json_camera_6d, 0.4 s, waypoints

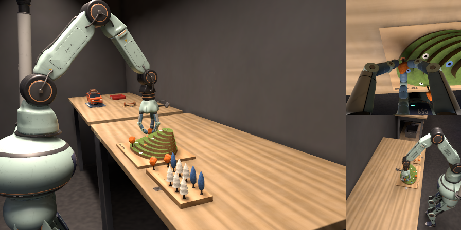R -106 74 1455, 5 98 19, -19 20 -96, 22, tips 0 -19 146, 16 9 145, -17 10 145. Base. Camera 397, -4 -98 -19
{"arm": {"position": [-0.106, 0.074, 1.455], "rotation": [0.981, -0.008, -0.193, -0.188, 0.195, -0.963], "gripper": 0.022, "thumb": [0.000, -0.019, 0.146], "index": [0.016, 0.009, 0.145], "middle": [-0.017, 0.010, 0.145]}, "base": [0.000, 0.000, 0.000]}

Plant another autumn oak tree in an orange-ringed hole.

{"arm": {"position": [-0.105, 0.078, 1.456], "rotation": [0.981, -0.007, -0.193, -0.188, 0.195, -0.963], "gripper": 0.027, "thumb": [0.000, -0.023, 0.146], "index": [0.019, 0.010, 0.145], "middle": [-0.020, 0.012, 0.146]}, "base": [0.000, 0.000, 0.000]}
